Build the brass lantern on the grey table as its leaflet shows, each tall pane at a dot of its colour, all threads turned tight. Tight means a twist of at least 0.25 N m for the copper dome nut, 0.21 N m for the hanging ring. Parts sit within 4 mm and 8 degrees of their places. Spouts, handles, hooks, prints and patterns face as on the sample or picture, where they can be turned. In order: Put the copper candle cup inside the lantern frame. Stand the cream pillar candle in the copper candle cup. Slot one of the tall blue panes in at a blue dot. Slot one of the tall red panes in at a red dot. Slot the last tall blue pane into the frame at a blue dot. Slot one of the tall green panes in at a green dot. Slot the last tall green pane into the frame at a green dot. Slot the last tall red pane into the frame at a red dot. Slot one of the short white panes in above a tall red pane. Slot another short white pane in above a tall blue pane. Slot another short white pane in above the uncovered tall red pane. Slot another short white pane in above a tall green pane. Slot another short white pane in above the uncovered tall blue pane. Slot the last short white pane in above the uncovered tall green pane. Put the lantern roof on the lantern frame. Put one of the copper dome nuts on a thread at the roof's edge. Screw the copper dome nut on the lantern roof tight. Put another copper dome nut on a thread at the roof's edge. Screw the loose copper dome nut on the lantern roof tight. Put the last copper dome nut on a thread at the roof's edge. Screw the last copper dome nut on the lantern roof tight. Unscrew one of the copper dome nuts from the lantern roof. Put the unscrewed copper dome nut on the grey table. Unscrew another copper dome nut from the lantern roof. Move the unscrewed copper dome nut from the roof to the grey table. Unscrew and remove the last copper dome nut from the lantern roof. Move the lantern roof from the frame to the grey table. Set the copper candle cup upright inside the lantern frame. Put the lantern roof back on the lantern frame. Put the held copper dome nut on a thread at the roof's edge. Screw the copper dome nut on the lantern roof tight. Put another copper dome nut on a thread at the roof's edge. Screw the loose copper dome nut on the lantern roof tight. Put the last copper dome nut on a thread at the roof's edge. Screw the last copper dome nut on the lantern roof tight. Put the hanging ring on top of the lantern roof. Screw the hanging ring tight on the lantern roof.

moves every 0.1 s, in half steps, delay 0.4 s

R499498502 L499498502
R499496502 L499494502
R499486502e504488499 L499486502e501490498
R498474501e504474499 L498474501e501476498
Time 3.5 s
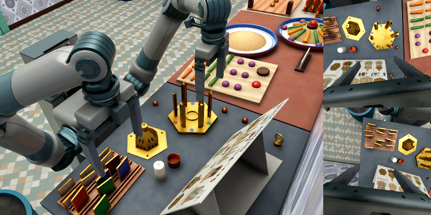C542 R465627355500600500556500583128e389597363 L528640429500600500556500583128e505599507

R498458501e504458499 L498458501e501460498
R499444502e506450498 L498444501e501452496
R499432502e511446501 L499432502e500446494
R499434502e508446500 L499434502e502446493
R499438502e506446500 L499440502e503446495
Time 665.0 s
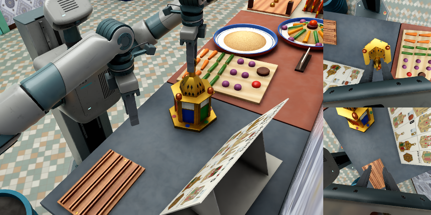C542 R467640398500600500536500407042e403594347 L515640459500600500530500595025e542596535

L500498500498532501500
hold
hold
hold
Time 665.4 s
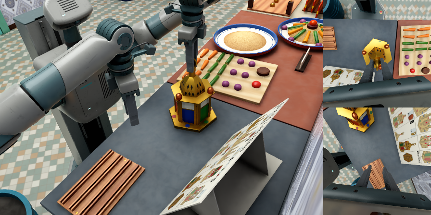C542 R467640398500600500536500407042e403594347 L515640459500600500546500589025e543597535

L500498500498544501505
L500498500498582501500e513524486
L500498500498582501500
L499498498498542501522
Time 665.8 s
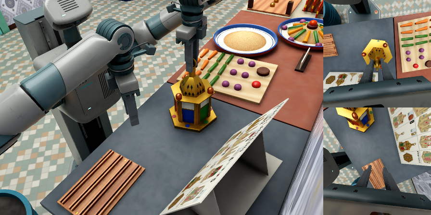C542 R467640398500600500536500407042e403594347 L515640459500600500554500584025e543598534

L499498498498474501500
L498498501500418500500e489478511
L498496501500382500500
L498496501500366500500e476460519
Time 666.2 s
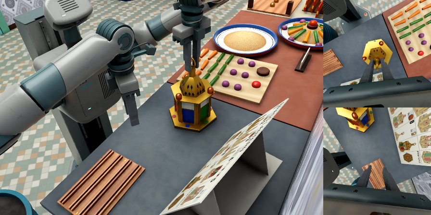C542 R467640398500600500536500407042e403594347 L516640459500600500580500560040e545600533

L498498501500362500500
L498498501500362500500e474460518
L496498501500362500500
L498498501500362500500e471460516
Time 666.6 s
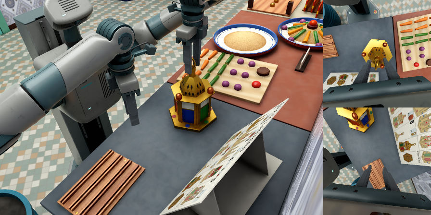C542 R467640398500600500536500407042e403594347 L516640459499600500540500592048e543596535

L498498501500362500500
L498498501500362500500e466458514
L498498501499362498500
L498498501499362498500e463454510
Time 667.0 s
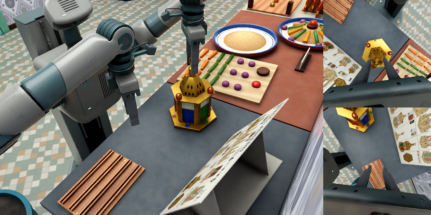C542 R467640398500600500536500407042e403594347 L516640459499600500472500596048e539591538

L496498501500362500500
L496498501500362500500e461454509
L498498501500362500500
L498498501500362500500e454452505
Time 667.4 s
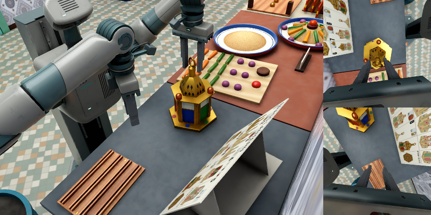C542 R467640398500600500536500407042e403594347 L516640459500600500412500548048e534585541

L498498501499362498500
L498498501499370498500
L498498501499406498500
L498498501500456500474
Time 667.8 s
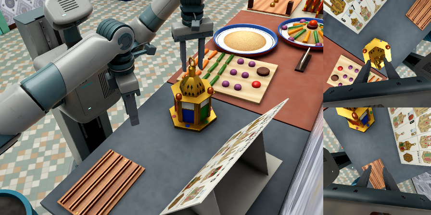C542 R467640398500600500536500407042e403594347 L516640459500600500408500462048e526575543

L498498501500526500500e541538491
L498498501500582500500e569568487
L498498501500618500500
L498498501500632500500
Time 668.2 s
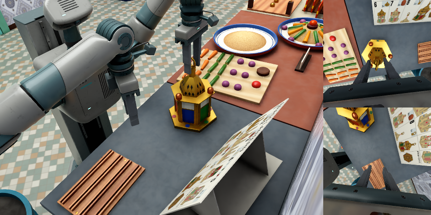C542 R467640398500600500536500407042e403594347 L516640458500600500443500418045e520570543

L498498501500634500500e540542489
L498498501500628500500
L498498501500594500500
L498498501500554500500
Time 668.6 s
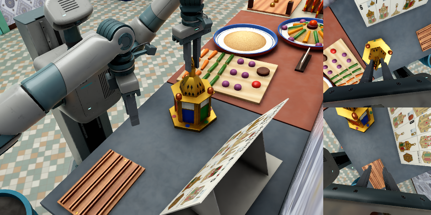C542 R467640398500600500536500407042e403594347 L516640459500600500410500456025e530580542

hold
hold
hold
hold
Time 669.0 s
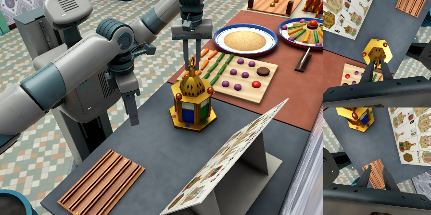C542 R467640398500600500536500407042e403594347 L516640458500600500401500511025e534584541

L500498500500542500500e507510496
L500498500500586500500
L500498500500622500500
L500498500500634500500e531542483
L500498500500638500500
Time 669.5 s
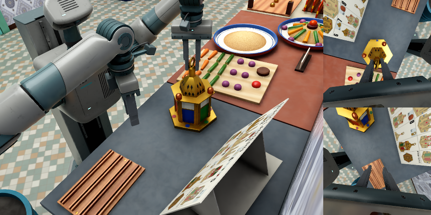C542 R467640398500600500536500407042e403594347 L516640458500600500401500516025e534585540

L500498500500638500500e528538482
L500498500500638500500
L500498500500632500500
L500498500500596500500e518530484
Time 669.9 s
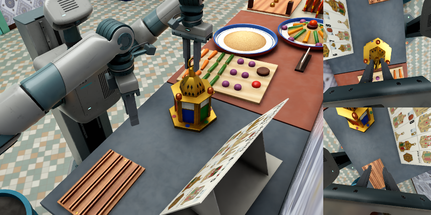C542 R467640398500600500536500407042e403594347 L515640459500600500425500566025e538590538

hold
L498498501500522500500
L498498501500508500495
hold
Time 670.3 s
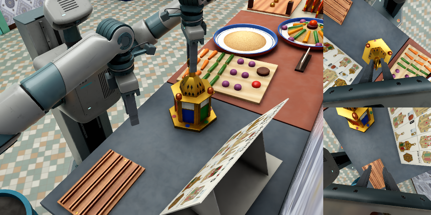C542 R467640398500600500536500407042e403594347 L515640459500600500492500600026e542596535

hold
hold
hold
L498498501500502500530
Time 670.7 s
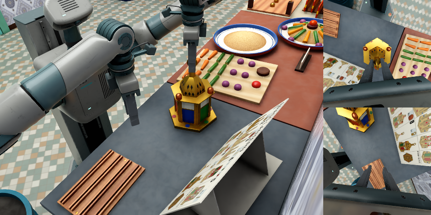C542 R467640398500600500536500407042e403594347 L516640459500600500515500599026e543598535

hold
hold
hold
L496488501
L496472501
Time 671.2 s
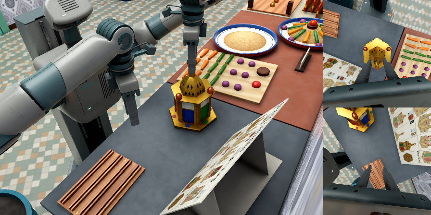C542 R467640398500600500536500407042e403594347 L516640459499600500516500599056e543598535

L496446501e481466499
L498420501e464440504
L498398501e448420506
L496386501e440412507
L508390512e442424514
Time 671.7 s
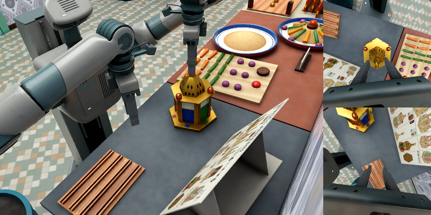C542 R467640398500600500536500407042e403594347 L516639459499600500516500599056e543597534

L526406534e451444533
L550434561e468474555
L569462582e490506569
L578482592e497520578
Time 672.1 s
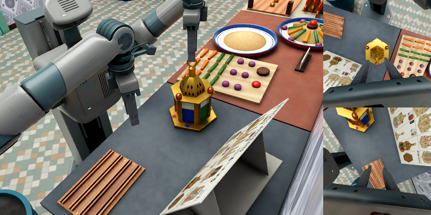C542 R467640398500600500536500407042e403594347 L516622459499600500516500599056e533582536

L579494596499500498500e499524577
L569498584e498524567
L552498566e498518551
L533498543e496510528
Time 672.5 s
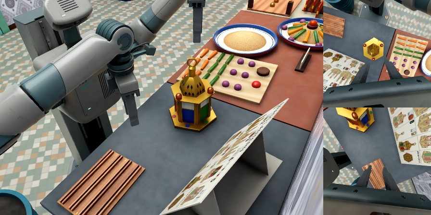C542 R467640398500600500536500407042e403594347 L522611466499600500516500599056e529579543

hold
hold
hold
L498498501
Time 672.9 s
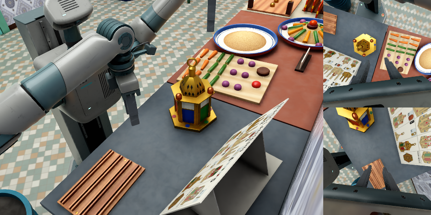C542 R467640398500600500536500407042e403594347 L535611481499600499516501599056e529584555

hold
hold
hold
hold
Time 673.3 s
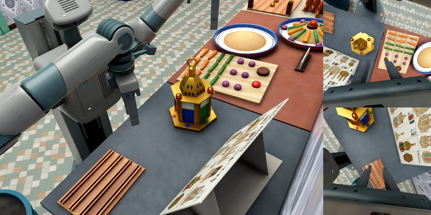C542 R467640398500600500536500407042e403594347 L537611483500600500516500599056e528584557

hold
hold
hold
hold
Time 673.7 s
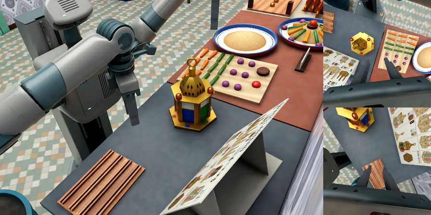C542 R467640398500600500536500407042e403594347 L537611483500600500516500599056e528584557

hold
hold
hold
hold
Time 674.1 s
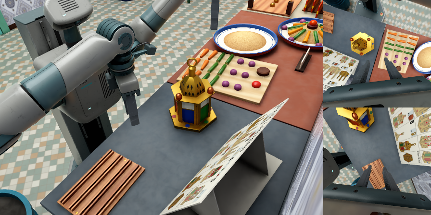C542 R467640398500600500536500407042e403594347 L537611483500600500516500599056e528584557

done
